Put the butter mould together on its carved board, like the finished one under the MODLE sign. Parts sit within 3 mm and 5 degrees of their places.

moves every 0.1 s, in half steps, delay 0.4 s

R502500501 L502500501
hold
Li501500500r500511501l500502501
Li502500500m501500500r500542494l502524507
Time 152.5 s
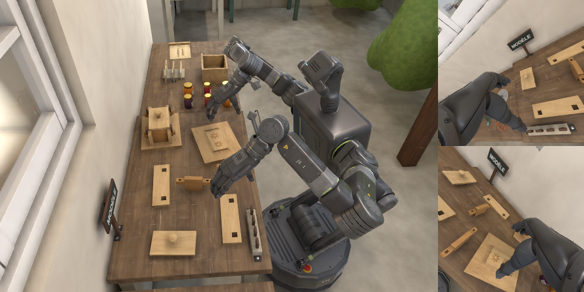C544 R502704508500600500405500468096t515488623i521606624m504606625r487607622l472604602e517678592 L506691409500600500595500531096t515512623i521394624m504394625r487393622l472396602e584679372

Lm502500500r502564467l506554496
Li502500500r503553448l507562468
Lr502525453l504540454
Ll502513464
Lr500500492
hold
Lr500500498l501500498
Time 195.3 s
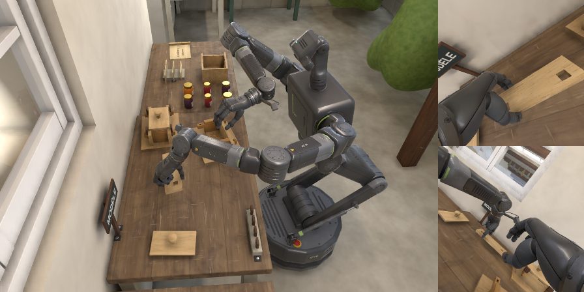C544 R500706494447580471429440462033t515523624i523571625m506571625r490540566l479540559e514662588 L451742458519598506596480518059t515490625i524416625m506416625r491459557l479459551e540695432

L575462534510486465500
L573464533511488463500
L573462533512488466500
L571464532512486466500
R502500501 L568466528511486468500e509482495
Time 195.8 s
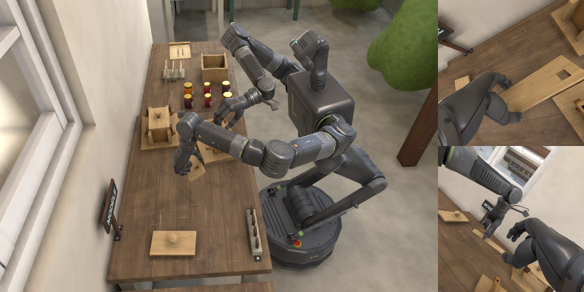C544 R500706494447580471429440463033t515523624i523571625m506571625r490540566l479540559e514662588 L473731468548585521581448527059t515490625i524416625m506416625r490457556l478459551e541689432

L555472524509490473500e512474497
L541480517507494481500t501468493m500515497e508484497
L523490511503496488500e503496499
L511494505
hold
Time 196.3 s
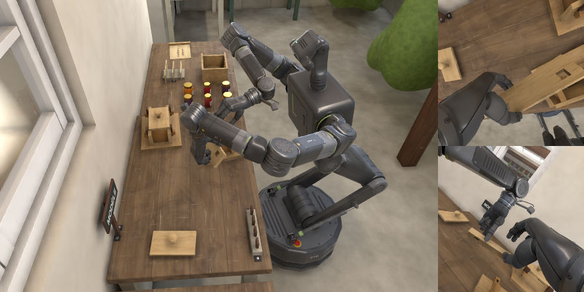C544 R500706494447580471429440463033t515523624i523571625m506571625r490540566l479540559e514662588 L492722476567566534559425529059t516490625i524416625m506416625r490457556l478459551e543686431

hold
L501500503502500501500
hold
hold
R496514498497504501500t500504500i500496500m500496500
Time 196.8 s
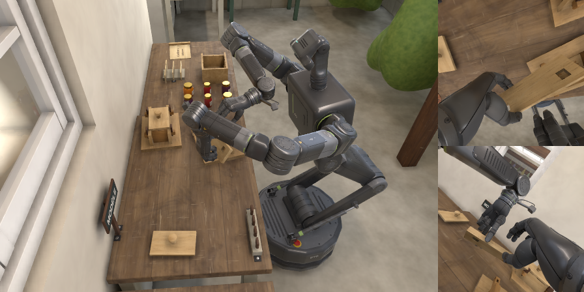C544 R500706494447580471429440463033t515523624i523571625m506571625r490540566l479540559e514662588 L496719478571560537553420529059t516489624i524416625m506415625r490457556l478459551e544683431

R487528494496506500500
R478542490496504498500t500504500 Lt500469494
R475542488t500504500i500496500m500496500
R477538487i500496500 L502498501
R483528490t500503500m500496500
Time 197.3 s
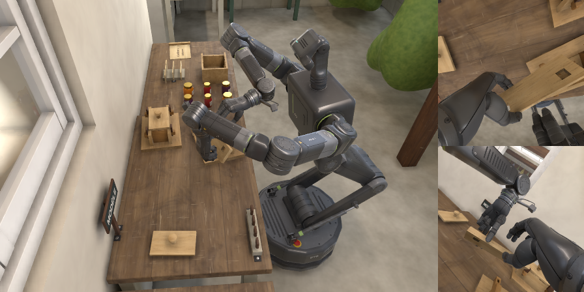C544 R500707494447580471429440464032t515523624i523571625m506570625r490540566l479540559e514662587 L496719478570560538553420529059t516489624i524416625m506415625r490457556l478459551e544684431

R493514497t500503500i500496500m500496500
Rt500503500i500496500m500496500
Rt500504500i500496500m500496500
R502500501t500504500i500496500m500496500
Rt500499500i500496500m500496500
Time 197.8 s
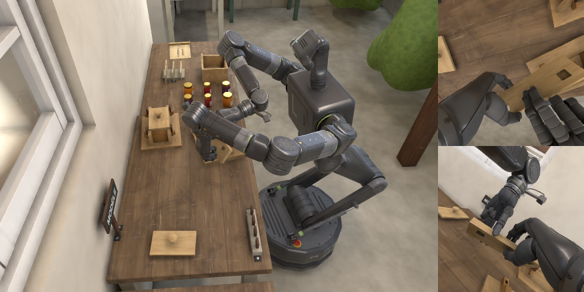C544 R494718490447580471428440466019t515530624i523564625m506564625r490540566l479540559e510669583 L496719478570560538553420529059t515489624i524416625m506415625r490457556l478459551e544684431

Ri500496500m500501500
Rt500501500i500499500m500501500
Rt500511498i500498499m500497499r500500499
Rt501518495i499495498m500493497r500500497l500500497
Rt502521493i498492497m499491496
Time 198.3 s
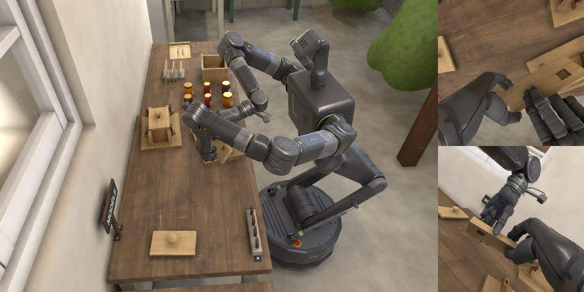C544 R493718490447580471428440466013t515531625i524558625m506558625r490540566l479540559e509669583 L496719478570560538553420529059t515489624i524416625m506415625r490457556l478459551e544684431

Ri498491497m499491496r500500497
Rt502520493i498490496m499490496r500500497l501501498 Lt500484498i500509500m500508499
Rl501501498 Lt499500500i500500501m500501500
Rr500500497l501501498 L500498500t500501500i500499500m500499500
Rr500500497l500500498 Lt500501500i500499500m500499500
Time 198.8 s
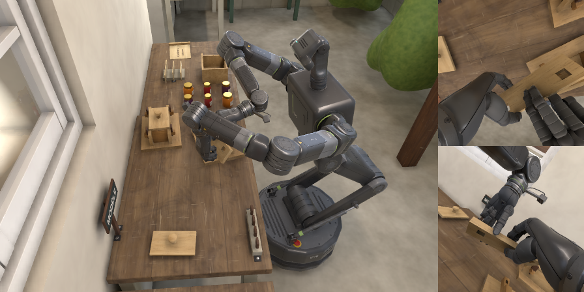C544 R493718490447580471428440466009t515534624i523558625m506558625r490540564l479540557e509669583 L496719478570560538553420529059t515489624i524416625m506415625r490457556l478459551e544684431

L493490497t500501500i500498500m500498500
Rr500501497l500500498e500502500 L479478488t500502500i500497500m500497500e491478523
L476472475498502504500t500510500i500492500m500492500r500502504l500500502e497472521
L489476464497506512500t500511500i500490500m500490500l500501503e512476497
R499496511r500501498l500501499 L501482461495508515500t500508500i500494500m500493500r500502507l501502506
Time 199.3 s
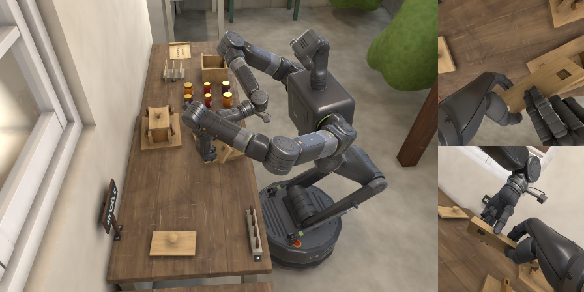C544 R493718490447580471428440466009t515534624i523557625m506558625r490540560l479541554e509669583 L496719477570560538553420528064t515492624i524414625m506413625r490457556l478459551e544684431

R493498528502502496500 L506488465495506515500m500498500r500501505l500501504
R479496552504502491500 L509492473496506513500i500501500m500501500r500500504
R468494576506504487500r499502499l500500499 L515498478496506513500t500499500r500500502l500500502
R461492586509506482500 L524502474495506515500r500500502
R457492581512506475500 L533502465495508520500r500500502
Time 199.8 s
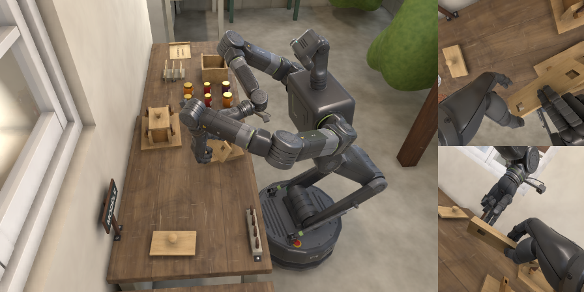C544 R493718491447580471428440466009t515534624i523557625m506557625r490541557l479541552e510669584 L492714470568565534559424528084t515502624i524403626m506404625r490459560l478460554e546678432

R454490562515508469500 L541504456494512526500l500500502
R459490540516508468500e518488533 L549508448492514531500r500500501
R463498522516508468500e510488507 L555510442491514533500e590512432
R462506519516508468500e500496496 L558512439490516535500l501501501e602520436
R463524518513508468500e492508489 L558514439490516535500e601536438
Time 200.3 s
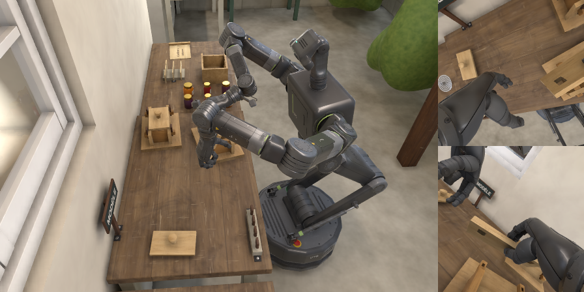C544 R484717511460590480417456465009t515534624i523557625m506557625r490543556l478541551e512669605 L497714461558577526573437527082t515502624i524404626m506405625r490459565l478460558e554678422

R465548518512508470500 L560518440490516535500
R468574516512508475500 L558524439491516533500
R479588512509506482500 L558530439491516533500
R488584507504502491500 L557544441489516532500
R496562503502500496500 L555560445489514532500
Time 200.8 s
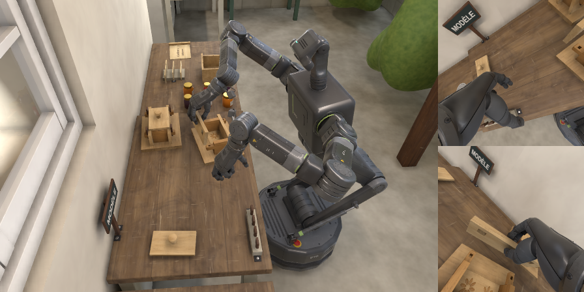C544 R475719517485599493407484467009t515534624i523557625m506557625r489543556l478541551e513668608 L508717447536592514590462520082t515502624i524404626m506405625r490460566l479461560e578683405

R501540503 L546566455491512527500
R504520502 L527560475497506516500
R501508503 L511544490
R499504502 L504524497
L502508501
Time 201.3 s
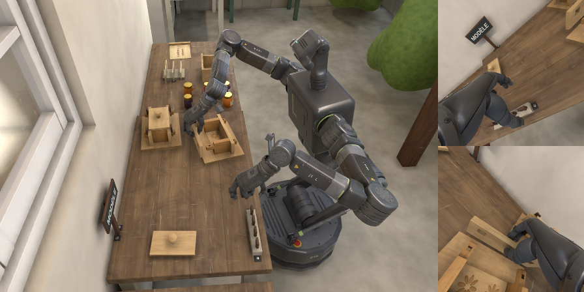C544 R470740520500600500404500470009t515534624i523557625m506558625r489543556l478541551e508677605 L523730429505600501600495508082t515502624i524404626m506405625r490460566l479461560e609700396

hold
hold
hold
hold
hold
L499500502
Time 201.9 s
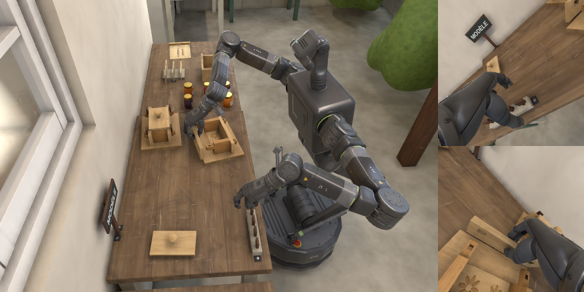C544 R470742520500600500404500470009t515534624i523557625m506558625r489543556l478541551e507679605 L525738426500600500600500506082t515502624i524404626m506405625r490460566l479461560e620706396

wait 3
R515510505 Lt500494500i500504500m500506500
R527518509 Lt500489500i500510500m500511500
R534516512500498500500e505496513 Lt500488500i500510500m500512500
R533506514 Lt500488500i500510500m500512500
R532500513 Lt500489500i500510500m500512500
R531498510 Lt500490500i500511500m500512500
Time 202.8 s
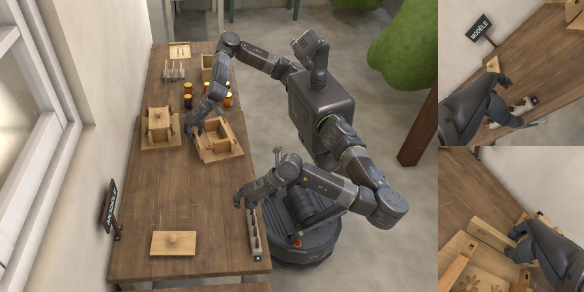C544 R471742520500600500405500470009t515534624i523557625m506558625r489543556l478541551e507679605 L525738426500600500600500506081t515501624i524405626m506406625r490460566l479461560e619706396

R531500510 Lt500491500i500512500m500512500
R527500509501500498500 Lt500491500i500511500m500505500
R517500506 Lt500496500i500506500m500505500
Lt500497500i500504500
Li500503500m500501500
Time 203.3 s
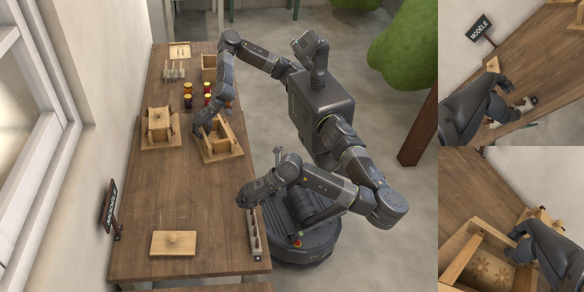C544 R480744523500600500405500470009t515534624i523557625m506558625r489543556l478541551e509678608 L525738426500600500600500506045t515483624i524422626m506425625r490460566l479461560e619706396

Lt501491498i499506499m500504499r500500499l500499498
Lt500499500i500501500m500501500r500500501l500499500
Lt500499500i500499500m501500500
Lm500498501r500500501l500500501
Lm500499500
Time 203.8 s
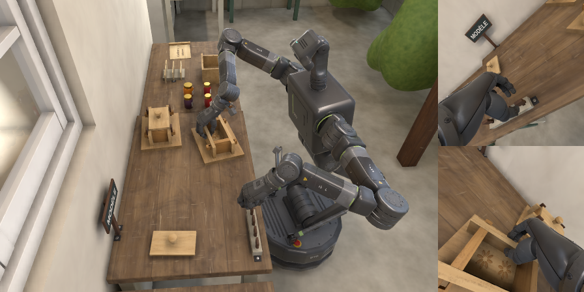C544 R483745524500600501405501470009t515534624i523558625m506558625r489543556l478541551e509678609 L525738426500600500600500506028t515476625i524433626m506433625r490460566l479461560e619706396

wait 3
Rt501520493i499491497
hold
hold
Rt500510497i499495499m500495498 L502506501t500495500i500506500m500505500
R502498501t500499500i499500500m500499500 L502514501499500502500
R502496501i499501500m500501500 L502526501i500506499
R502492501t500498500i500502500m500502500 L502532501t500496500i500507499m500505500
R501478503i500502499m500502499 L502528501t500496500i500506500m500505500
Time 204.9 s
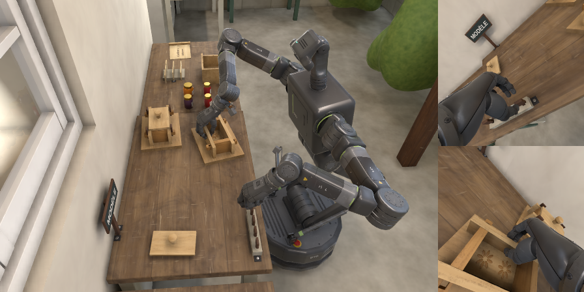C544 R483745524500600501405501470009t515534624i524558625m506558625r489543556l478541551e509678609 L525738426500600500600500506025t515473624i524433626m506433625r490460567l479461560e619706396

R500460504t500497500i500502500m500502500 L502520501t500496500m500505500
R493436510t500493500i500508500m500508500r500498504l500499503 Lt500496500i500505500m500505500
R482416518t500488500i500513500m500514500 Lt500496500i500506500m500505500
R470412530500498500500t500488500i500514500m500514500r500498507l501498506e526472533 Lt500499500i500502500m500501500
R460414541t500491500r500500504e527478537 Lt501493497i499503498m500502498r500500498l500500499
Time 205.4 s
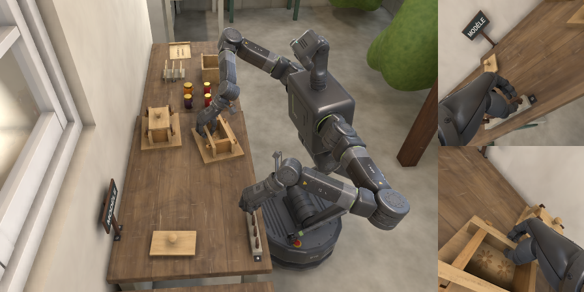C544 R483742524500600501405501469014t515531625i524560625m506560625r489543556l478541551e510677609 L525744426500600500600500506010t515467624i524443625m506441625r490460567l479461560e621707396

R454418545500498500500m500504500r500500504l501500503e524484534 Lt501487495i498505497m500504497r500500497l500500497
R454418545499498502500l500500502 Lt502484495i498506497m499506497l501500497
R454418545499496502500i500501500r500500502 Lt502486495i498507497r500500497
R454418545r500500502l500500502 L500496500i498508497r500500497l501499498
R453416546500498500500 L500480500m500506497l500500498
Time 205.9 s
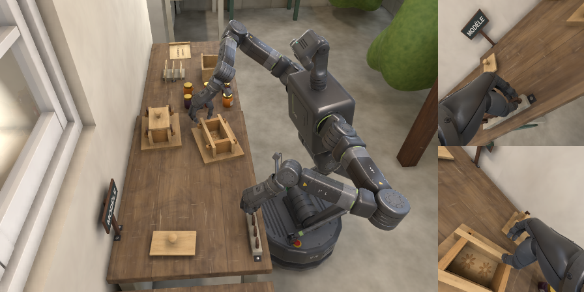C544 R477722530500600501405501469042t515519625i524575625m506575625r490541562l478539556e515671616 L525745426500600500600500506006t515465625i524446626m506444626r490460566l479461560e621707396

R454418545500498500500r500499501l501500501 L501462503t501487496r500500497l500500498
R455420543500498500500 L498444514r500500497l500500498
R459424540500498500500r500499501 L494436531500498500500
R467440533500498500500e505484489 L488438561500496500500r500499497l500499498
R477460525e504486491 L484450590500494500500e426454498
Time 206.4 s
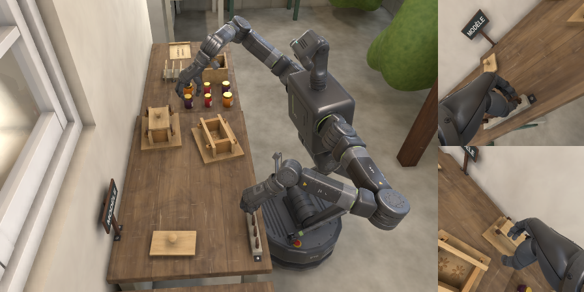C544 R465701541500600500406500467045t515516625i524577625m506576625r490541565l478539559e519668621 L525744426500600500600500506004t515463624i524445626m506444625r490460562l479460556e621707396

R489482513 L480466606500494500500
R497494505 L479476609500494500500r499499499l500499498
L478484611500494500500
L479488614500494500500e389438533
L479490614r500499499
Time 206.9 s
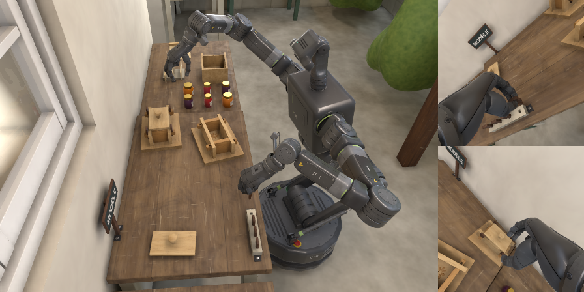C544 R456684550501600500406501465045t515516625i524577625m506576625r490540566l479539559e520665619 L523729438499600500600501509004t515463624i523446626m506444625r491459558l479459553e610701396

L479488614500494500500
L479488614502494501500
L479490612502494501500e400444579
L479490612500494500500
L479488612500494500500
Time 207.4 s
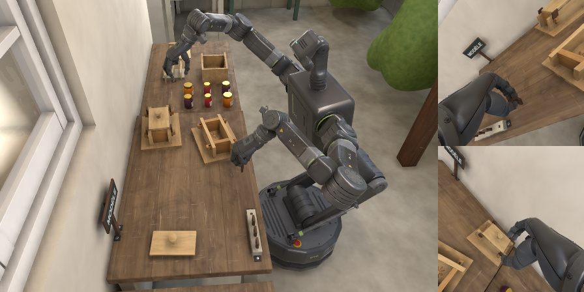C544 R455683551500600500406500465045t515516625i524577625m506576625r490540566l479539559e520665619 L517725467500600499599500514003t515463624i523446626m506444625r490458557l478458551e582686402

L479490612502494501500
L479490612502494501500e433468608
L479490612500494500500e444468613
R503498499 L480490610500494500500e454472613
L480488610502494501500
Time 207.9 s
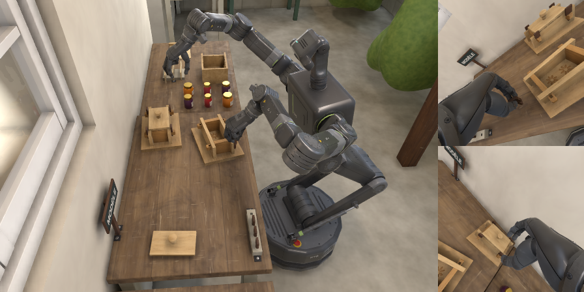C544 R455683551500600500406500465045t515516625i524577625m506576625r490540566l479539559e520664619 L511722496500600499598500519003t515463624i523446626m506444625r490458556l478458551e556672424

L480490610502494501500
L480500610502494501500
L481510604
L489520574499496502500
L494528544
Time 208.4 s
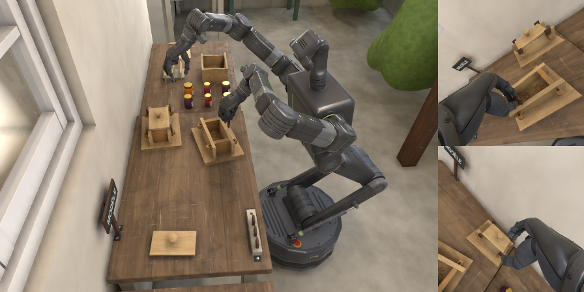C544 R455683551500600500406500465045t515516625i524577625m506576625r490540566l479539559e520664619 L506719523500600499597500525003t515463624i523446626m506444625r490458556l478458551e542665454

L498524517
L499514502
Le503496499
L504502497502500501500
hold
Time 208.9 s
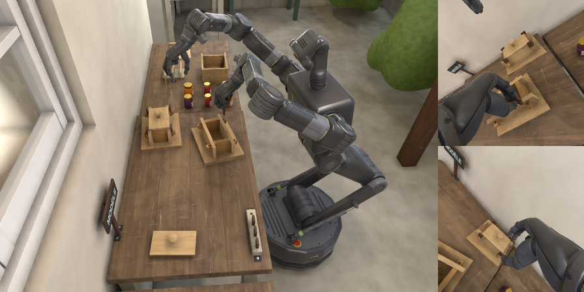C544 R455683551500600500406500465045t515516625i524577625m506576625r490540566l479539559e520664619 L501722548500600499596500529003t515463624i523446626m506444625r490458556l478458551e536667478

L503500499
hold
hold
hold
hold
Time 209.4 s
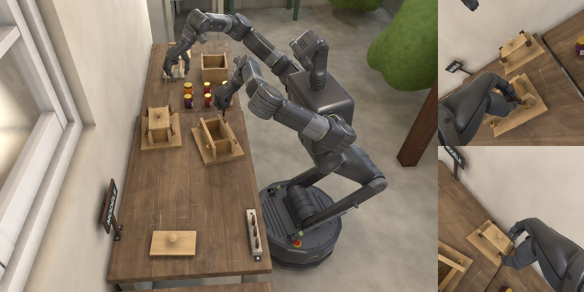C544 R455683551500600500406500465045t515516625i524577625m506576625r490540566l479539559e520665619 L501724549499600500596501529003t515463624i523446626m506444625r490458556l478458551e536667478

L504500497
hold
R502500496
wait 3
L502500496500498500500
L499500497498494499500
L499500497497492501500
L500502500497492501500
L501508498
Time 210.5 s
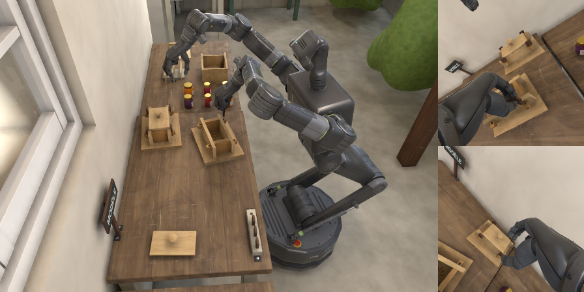C544 R455683551500600500406500465045t515516625i524577625m506576625r490540566l479539559e520665618 L501725549499600500596501529003t515463624i523446626m506444625r490458556l478458551e536667478

L501514498
R503498499 L501518498
L501522498
L501526498e486526498
L501532498e481536498
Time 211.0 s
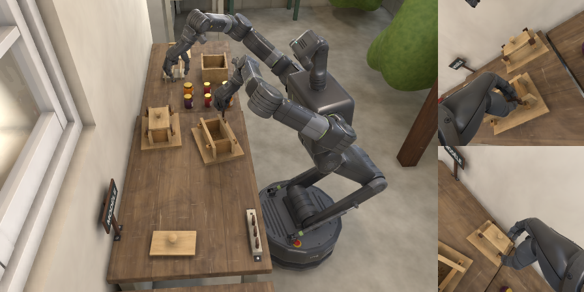C544 R455683551500600500406500465045t515516625i524577625m506576625r490540566l479539559e520665618 L501726548499600498594501534003t515463624i523446626m506444625r490458556l478458551e536667480

L503534499e484534497
L503534499e489524499
L503520499e496510500
L503506499
hold
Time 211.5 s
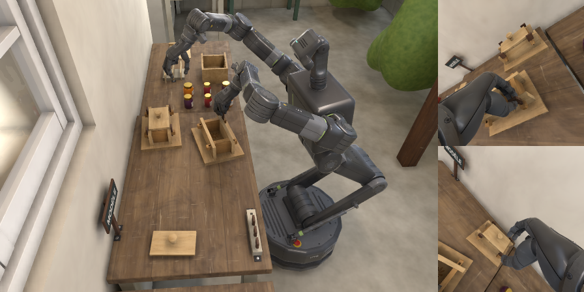C544 R455683551500600500406500465045t515516625i524577625m506576625r490540566l479539559e520664618 L500733548500600498594501534003t515463624i523446626m506444625r490458556l478458551e533673480

hold
hold
L503498499t501493498i499504499m500503499
L503496499t500499500i500499500m500501500
Lt500501500m500499500
L503492499t500502500i500498500m500498500
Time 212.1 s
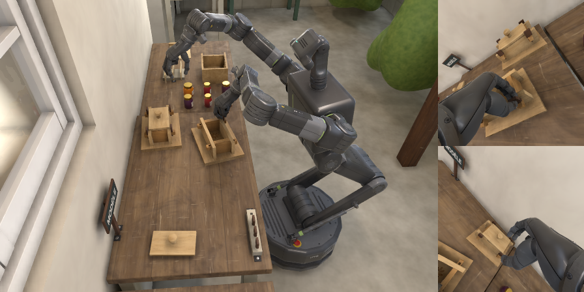C544 R455683551500600500406500465045t515516625i524577625m506576625r490540566l479539559e520664618 L500736548499600498594501534003t515463624i523446626m506444625r490458556l478458551e532676480

L503474499t500502500i500498500m500497500
L503450493t500503500i500497500m500497500
L506432469502502501500t500508500i500490500m500492500r500500503l500501503
L512424442t500507500m500492500r500501504
L520440412500504500500r500503504l501502506e526468408
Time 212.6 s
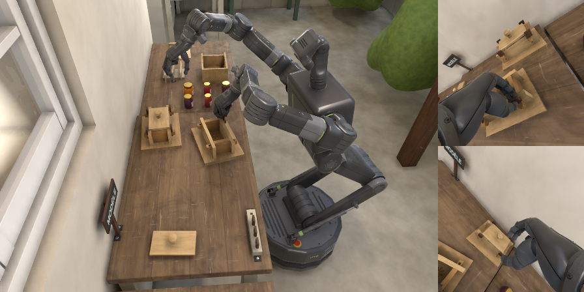C544 R455683551500600500406500465045t515516625i524577625m506576625r490540566l479539559e520664618 L501736548500600498594501534007t515465624i524444626m506443625r490458556l478458551e532675480

L524466394500506500500r500501505e529482388
L524488385500508500500l500500503e531500380
L525500383501508498500r500500504l500500502e537510380
L525510383499508497500r500500502l500500502
L525514383498508499500r500500502
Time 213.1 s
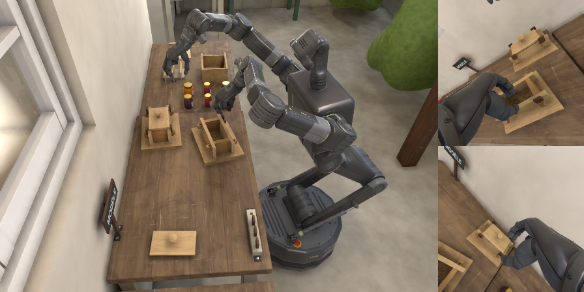C544 R455683551500600500406500465045t515516625i524577625m506576625r490540566l479539559e520664618 L503719535499600499595501532025t515473624i524434626m506434625r490460560l479460555e536668468

L524518385500506500500r500500502
L524520385500506500500l500501501
L525522388500506500500e582542398
L526522386498508499500e596544402
L524524385500508500500e607548412
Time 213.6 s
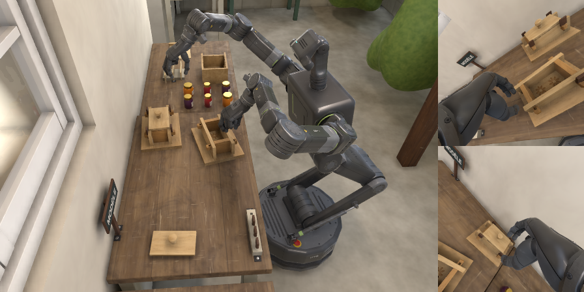C544 R455683551500600500406500465045t515516625i524577625m506576625r490540566l479539559e520664618 L509720504499600499597501525025t515473624i524433626m506433625r490459565l478460559e546671436

L524522385500506500500e612552423
L524524385500506500500
L524524385501508498500
L523524387500508500500
L524522385500506500500
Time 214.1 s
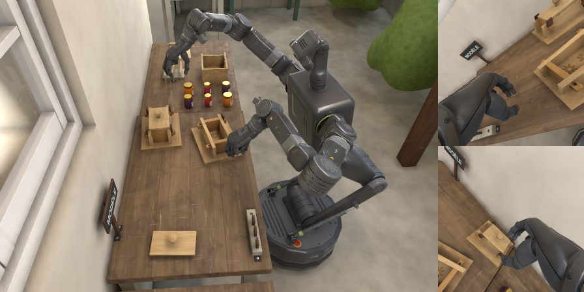C544 R455683550500600500406500465045t515516625i524577625m506576625r490540566l479539559e520664618 L514726477499600500598501519025t515473624i524433626m506433625r490460566l478461560e569683409

L525522388498506499500
L525522388498506499500
L523522387500508500500
L521522391500508500500
L517518413
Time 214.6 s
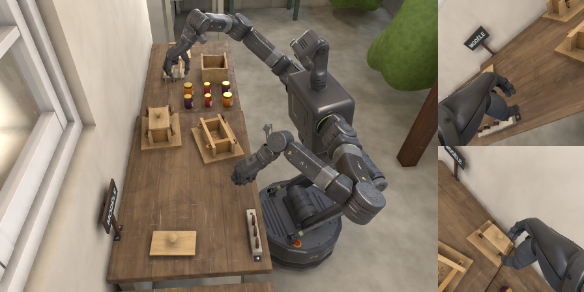C544 R455683550500600500406500465045t515516625i524577625m506576625r490540566l479539559e520664618 L520732447500600501599500513025t515473624i524433626m506433625r490460566l478461560e600699396

L513512440499504502500
L508506469
L504502487
L501500498498500499500
hold
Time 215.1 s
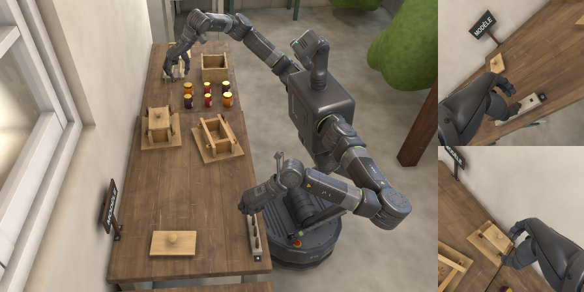C544 R455683550500600500406500465045t515516625i524577625m506576625r490540566l479539559e520664618 L525738418500600501600500507025t515473624i524433626m506433625r490460566l478461560e622707397

hold
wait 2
L500500504
hold
L498500504
hold
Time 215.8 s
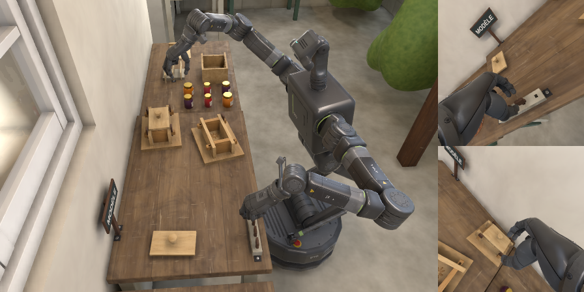C544 R455683550500600500406500465045t515516625i524577625m506576625r490540566l479539559e520664618 L526738415500600500600500506025t515473624i524433626m506433625r490460566l478461560e624707397

hold
hold
L502506501t500495500i500507500m500505500
L500514500
L500524500t500495500i500507499m500505500
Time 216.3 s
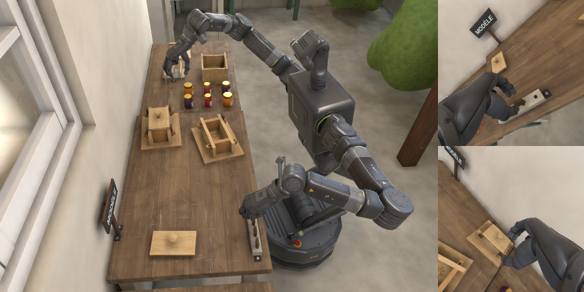C544 R455683550500600500406500465045t515516625i524577625m506576625r490540566l479539559e520664618 L526739415500600500600500506025t515473624i524433626m506433625r490460566l478461560e624707397

L500528500t500495500i500507499m500505500
L502526501t500496500i500506500m500505500
L502520501t500495500i500505500m500505500
Lt500495500i500505500m500506500
Lt500499500i500505500m500506500
Lt501496499i499502499m500502499
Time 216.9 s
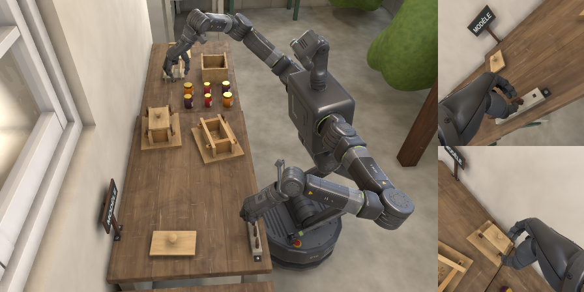C544 R455683550500600500406500465045t515516625i524577625m506576625r490540566l479539559e520664618 L525742415500600500600500506014t515469624i524440626m506438625r490460566l478461560e625708397

Lt501490497i499504498m499503498r500500498l501499498
Lt502484494i498506496m499504496r500500497
Lt502483494m499505497l501499497
Lt502482494i498508496m500507497r500500497
L502496501t502484495i498510496m500508497r500500497l500500498
